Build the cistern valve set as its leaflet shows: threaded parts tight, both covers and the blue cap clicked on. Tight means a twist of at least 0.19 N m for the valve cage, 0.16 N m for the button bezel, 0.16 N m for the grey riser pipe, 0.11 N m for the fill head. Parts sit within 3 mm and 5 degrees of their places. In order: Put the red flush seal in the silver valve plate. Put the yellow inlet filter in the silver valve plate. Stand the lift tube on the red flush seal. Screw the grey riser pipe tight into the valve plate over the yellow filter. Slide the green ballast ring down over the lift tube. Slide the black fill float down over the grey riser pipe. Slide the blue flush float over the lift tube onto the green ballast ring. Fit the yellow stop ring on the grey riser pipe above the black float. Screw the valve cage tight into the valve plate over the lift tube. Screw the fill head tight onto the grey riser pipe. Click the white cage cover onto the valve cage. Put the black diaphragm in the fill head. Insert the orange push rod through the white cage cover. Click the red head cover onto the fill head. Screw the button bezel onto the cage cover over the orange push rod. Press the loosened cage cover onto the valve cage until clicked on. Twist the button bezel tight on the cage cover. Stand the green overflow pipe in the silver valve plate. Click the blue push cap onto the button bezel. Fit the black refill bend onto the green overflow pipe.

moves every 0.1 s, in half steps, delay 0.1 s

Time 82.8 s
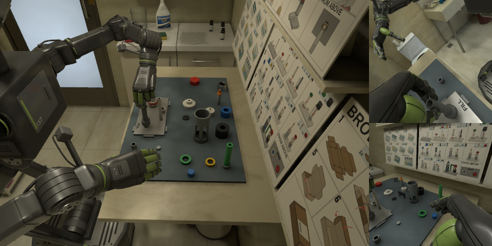C542 R466625347495576564595483527096t515488623i521606624m504606625r487607622l472604602e383612272 L461637425501600501526499597009t517466624i524441625m506443625r489457556l478458551e429600509

hold
L492496501500504500500t490478490m500508496
hold
L496498502500500500500
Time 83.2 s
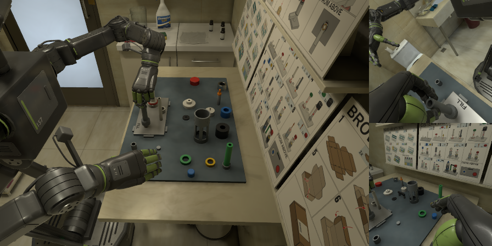C542 R466625347495576564595483527096t515488623i521606624m504606625r487607622l472604602e383612272 L461637425501600501531499595009t517467624i524441625m506444625r489457556l478458551e430600508

hold
hold
hold
L499498502500500500500
hold
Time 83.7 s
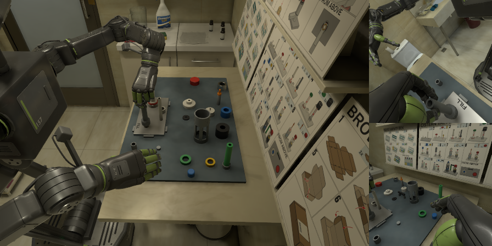C542 R466625347495576564595483528096t515488623i521606624m504606625r487607622l472604602e383612272 L461637425500600501530499595009t517467624i524441625m506444625r489457556l478458551e429600508

hold
hold
hold
R494498495503504503500 L494498501t495489496i499507498m500504498
R487496484507508508500 L492498501502502501500t500501500i500501500m500501500
